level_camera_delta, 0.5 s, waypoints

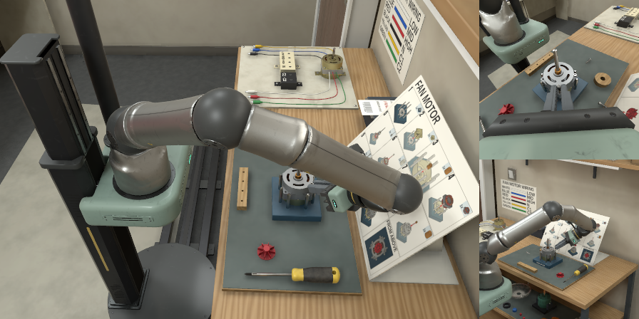R 167 691 622, -55 58 60, 74 0 67, 8. Base. Camera 802, -1 69 72, 100 2 0

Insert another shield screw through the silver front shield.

R500505501500500499492 B500500500
